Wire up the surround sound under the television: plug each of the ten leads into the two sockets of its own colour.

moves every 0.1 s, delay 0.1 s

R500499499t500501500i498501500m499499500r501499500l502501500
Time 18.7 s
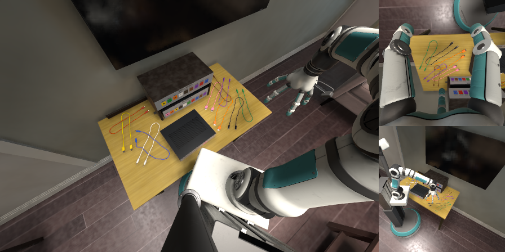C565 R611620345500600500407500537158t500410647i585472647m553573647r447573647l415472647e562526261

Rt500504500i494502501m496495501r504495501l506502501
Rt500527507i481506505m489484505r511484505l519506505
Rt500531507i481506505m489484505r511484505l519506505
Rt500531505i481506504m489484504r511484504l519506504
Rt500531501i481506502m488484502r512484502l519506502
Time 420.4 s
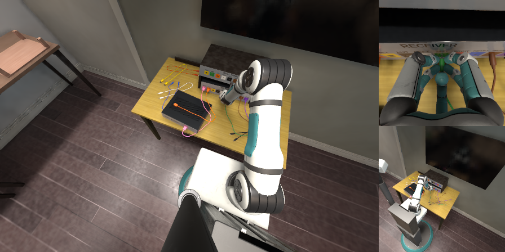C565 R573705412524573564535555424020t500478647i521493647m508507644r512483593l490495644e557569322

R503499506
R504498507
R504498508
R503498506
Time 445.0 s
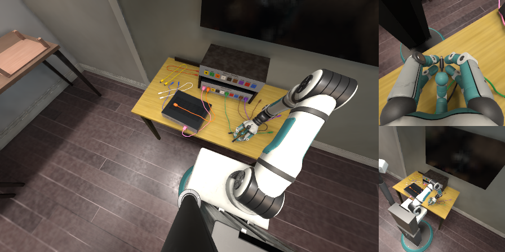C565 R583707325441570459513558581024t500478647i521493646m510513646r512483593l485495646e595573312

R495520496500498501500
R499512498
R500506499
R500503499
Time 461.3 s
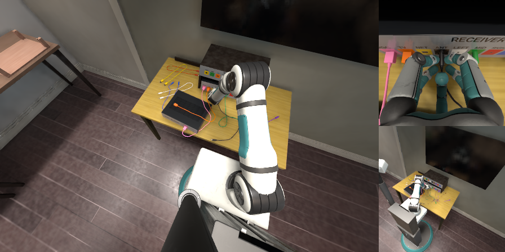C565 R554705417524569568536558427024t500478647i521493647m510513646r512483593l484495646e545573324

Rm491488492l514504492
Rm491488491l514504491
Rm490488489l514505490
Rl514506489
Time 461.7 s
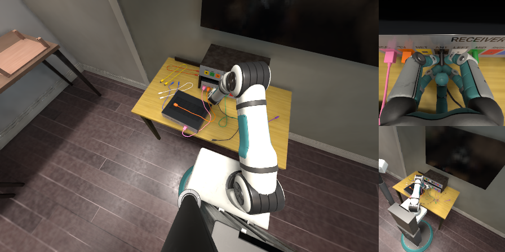C565 R554705417524569568536558427017t500478647i521493647m505505643r512483593l494497642e545573324

R501498499
hold
hold
hold
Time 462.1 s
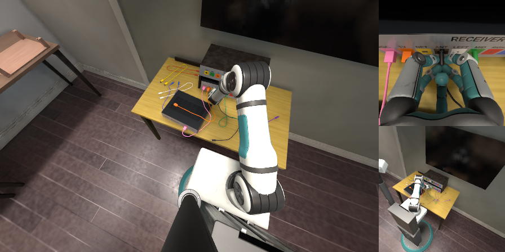C565 R555705417524569568536558427017t500478647i521493647m505504643r512483593l494497642e545573324

hold
hold
hold
Rm505507501l492497501
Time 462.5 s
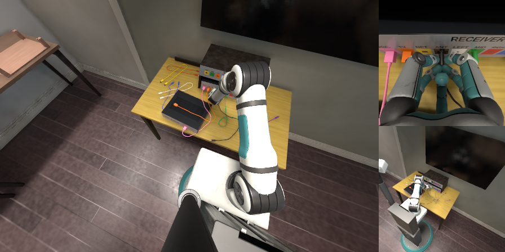C565 R555705417524569568536558427017t500478647i521493647m505504643r512483593l494497642e545573324

hold
Rm505506500l492497500
Rm506508502l491498502
Rm502504503l496500503
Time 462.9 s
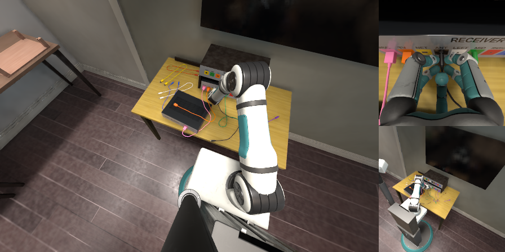C565 R555705417524569568536558427022t500478647i521493647m509510643r512483593l487494642e545573324

Rm500502503l499501503
hold
Rm498499501l501501501
hold
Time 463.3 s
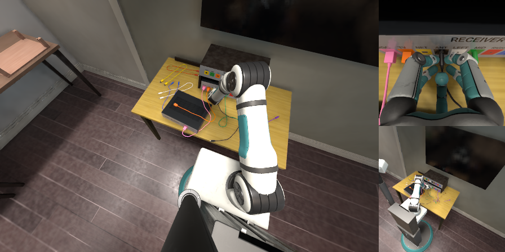C565 R555705417524569568536558427024t500478647i521493647m510513646r512483593l485495646e545573324

Rl500500501
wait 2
R500501499
R500503499
hold
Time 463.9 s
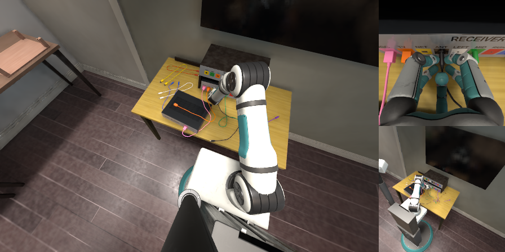C565 R554706417524569568536558427024t500478647i521493647m509513646r512483593l485495647e545574324

hold
hold
Rm491488492l514505493
Rl514505492
Rm491488492l514505492
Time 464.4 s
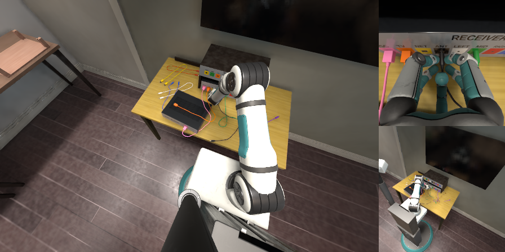C565 R554706417524569568536558427020t500478647i521493647m506508644r512483593l490497644e545574324

Rm491489491l514505490
Rl514506489
Rl514507489
hold
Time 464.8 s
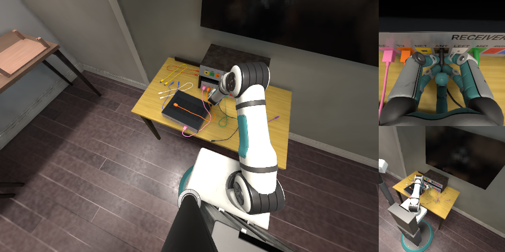C565 R554706417524569568536558427018t500478647i521493647m506505642r512483593l492496643e545574325

hold
hold
R502498500
R503498502
R503498504
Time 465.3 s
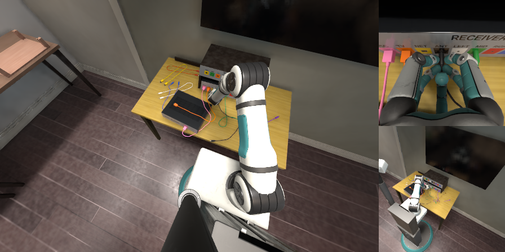C565 R555706417524569568536558427018t500478647i521493647m506506642r512483593l492496643e545574325

R504497506
R504497508
R504496510
R504494510
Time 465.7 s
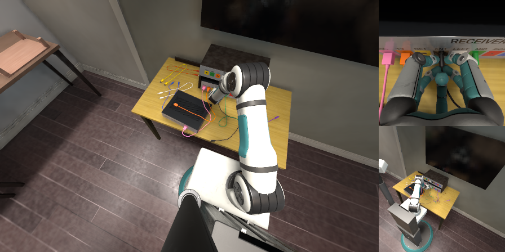C565 R556706419524570567536558427020t500478647i521493647m506509644r512483593l491501642e546575325

R504492509l514501491
R504493507
Rm491486490
Rm492485490
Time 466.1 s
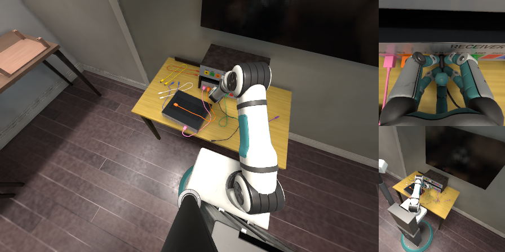C565 R556705420524570567536558427020t500478647i521493647m504510644r512483593l490501642e546574325

Rm493485490l516500491
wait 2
R501497501
R500499497
R499501495
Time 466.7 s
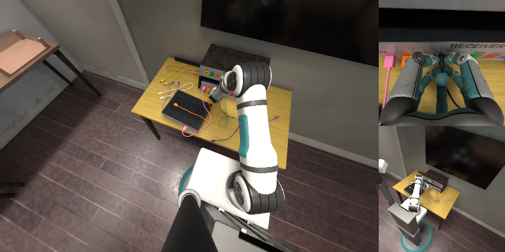C565 R556705419524570567536558427020t500478647i521493647m506508644r512483593l492499642e546574325

R499502494
hold
R500500497l512506491
Rm489491491
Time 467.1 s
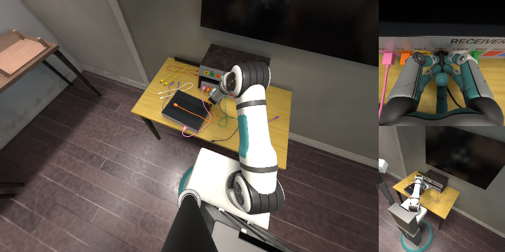C565 R555706418524569568536558427019t500478647i521493647m508505643r512483593l494495642e545574324

hold
Rm502503499l496499500
Rm505506500l492497500
Rm505507500
Rm504507500l492498500
